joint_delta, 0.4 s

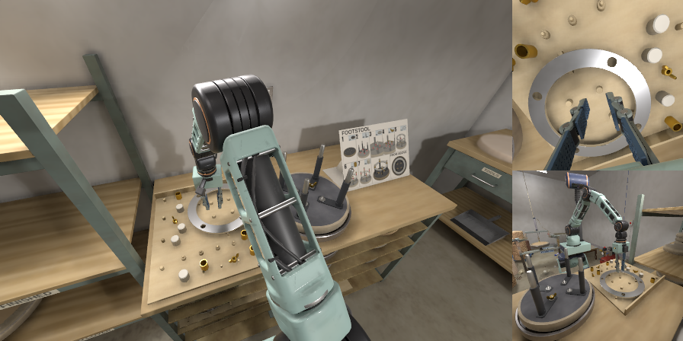R joints -14 37 -5 95 3 44 17, 573 100 90, 9 0 -100, 15 99 1, 35. Torso joints 350. Base. Camera 2 108 679, 75 -25 -61, -31 -95 0

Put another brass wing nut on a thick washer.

R437557546410469524394500 B500500500
